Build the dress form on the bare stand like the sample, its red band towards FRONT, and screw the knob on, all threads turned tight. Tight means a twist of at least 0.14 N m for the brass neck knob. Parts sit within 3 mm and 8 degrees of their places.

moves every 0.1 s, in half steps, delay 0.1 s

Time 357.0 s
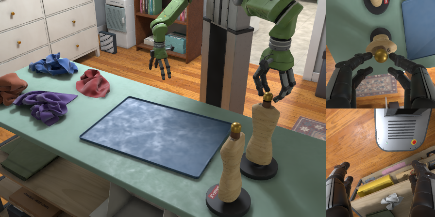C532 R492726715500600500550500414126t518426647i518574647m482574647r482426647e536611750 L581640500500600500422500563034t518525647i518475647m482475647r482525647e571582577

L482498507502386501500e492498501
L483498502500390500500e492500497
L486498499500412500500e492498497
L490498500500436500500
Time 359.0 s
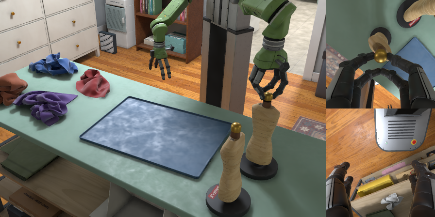C532 R492726715500600500550500414126t518426647i518574647m482574647r482426647e536611750 L578640501500600501401500490020t518518646i518482646m482495642r482506641e569581578

Re499496502 L515496497498612499500t500487495i500519492m500504498r500496498e507520490
L515496494500614500500i500518493
L513496490500614500500t500488495i500517493m500503499r500497499
L510498487499612502500
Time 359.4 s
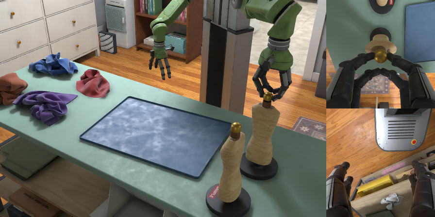C532 R492726715500600500550500414126t518426647i518574647m482574647r482426647e536610750 L581640500500600500427500568021t518518647i518482647m482494642r482506642e571585576

L505496486499614502500m500502499
L501496486500614500500
L498496486498614499500
L495496486497612500500m500504498
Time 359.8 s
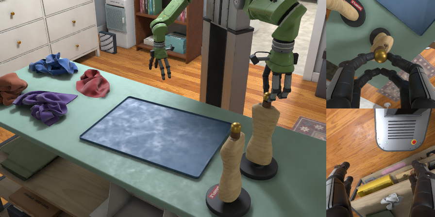C532 R492726715500600500550500414126t518426647i518574647m482574647r482426647e536610750 L583640496500600501505499600021t519518647i518482646m482493642r482507642e572584572

L491496488499612502500
L487496490500614500500
L485498493500614500500t500487495i500518493r500496498
L482496497499614502500
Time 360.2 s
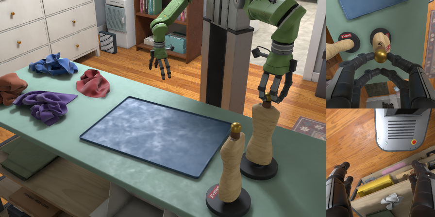C532 R492726715500600500550500414126t518426647i518574647m482574647r482426647e536610750 L581640493500600501579499562021t519518647i518482646m482494642r482506642e571583569

L482496501499614502500
L482496504500612500500
L484498508500614500500
L484496511499614502500
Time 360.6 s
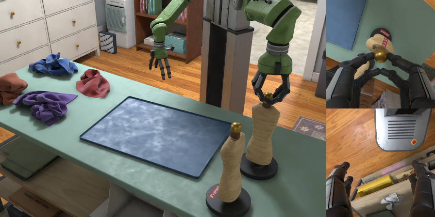C532 R492726715500600500550500414126t518426647i518574647m482574647r482426647e536610750 L577640492500600501598500480021t519518647i518482646m482494642r482506642e569583569

L486496515499614502500
L489498517500614500500
L493498520500614500500
L497496520500612500500
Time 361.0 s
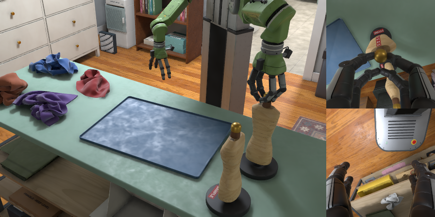C532 R492726715500600500550500414126t518426647i518574647m482574647r482426647e536610750 L574640494500600500548500412021t519518646i518481646m482494642r482506642e568588571

L500498520500608500500
L502498517500590500500
L503496512500564500500
L502498507500534500500
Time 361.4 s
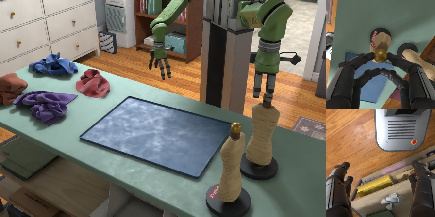C532 R492726715500600500550500414126t518426647i518574647m482574647r482426647e536610750 L574640498500600500472500404021t519518646i518481646m482494642r482506642e567593573

L501498506
hold
hold
L500496503i501519492m500505498
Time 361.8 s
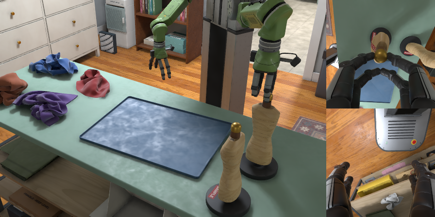C532 R492726715500600500550500414126t518426647i518574647m482574647r482426647e536610750 L574640498500600500458500409021t519518646i518482646m482494642r482506642e567594574

Li501519492
Lt500493498i501510497m500502499r500498499
Lt500499500i500500501m500499500r500499500
Lt500501500i500499500r500501500
L500498503500498500500t500502500i500499500m500498500r500502500
L499498502500486500500t500502499i500498499m500498500r500503500
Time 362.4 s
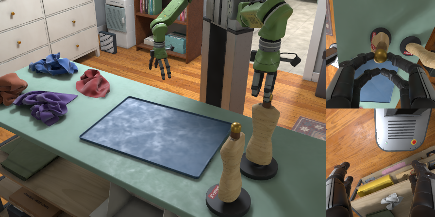C532 R492726715500600500550500414126t518426647i518574647m482574647r482426647e536610750 L574640498500600500458500409024t519519647i518480647m482492642r482507642e567594574

L498498499500464500500t500502499i500498499m500497500r500503500
L498498493500436500500t500505499i500495499m500489502r500511502
L499498489500408500500t500504500i500496500m500487503r500513503
Re499498502 L501498486500392500500m500488503r500512503e501482486
